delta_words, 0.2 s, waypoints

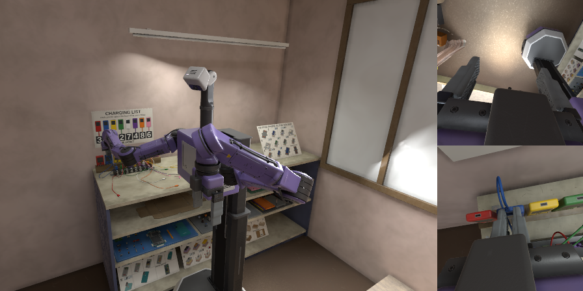R -737 619 1694, -33 76 55, 86 0 52, 11. L -20 404 651, 0 100 0, -53 0 85, 94. Base. Camera 753, 1 30 95, 100 -4 0

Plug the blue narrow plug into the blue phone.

R down 1 open 15 L right 0 B500500500
